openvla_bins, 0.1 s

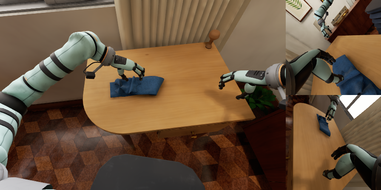R 298 -13 451, 3 50 87, -69 -62 38, 47, tips 13 10 104, 18 69 105, 4 69 105. L -37 -66 524, 26 48 84, -97 9 24, 45, tips 13 -11 105, 18 -68 106, 3 -68 105. Base. Camera 650, -3 -49 -87

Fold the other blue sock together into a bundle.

128 128 128 128 128 128 148 128 128 128 128 128 128 128 128 128 137 126 126 130 125 141 141 128 128 128 128 128 128 128 128 128 128 128 128
